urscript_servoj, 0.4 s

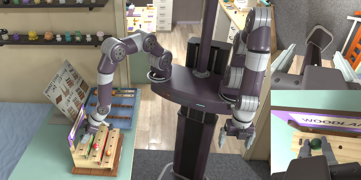R joints 21 39 36 94 38 -24 -12, 472 -407 193, 37 -41 -83, -75 -66 0, 28. L joints 17 1 29 135 -1 16 9, 269 252 312, 0 0 -100, 43 -90 0, 94. Torso joints 952. Base. Camera 999 246 1054, -69 -43 -59, -51 86 -4
servoj([0.3662, 0.6882, 0.6202, 1.6357, 0.6640, -0.4240, -0.2116]) # right
rq_move(180) # right
servoj([0.2950, 0.0185, 0.4976, 2.3539, -0.0118, 0.2733, 0.1644]) # left
rq_move(0) # left
set_torso([0.952])
set_base([0.000, 0.000, 0.0000])

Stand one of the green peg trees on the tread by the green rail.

servoj([0.3669, 0.7101, 0.6322, 1.6140, 0.6451, -0.4345, -0.1918]) # right
rq_move(253) # right
set_base([0.000, 0.000, -0.0001])
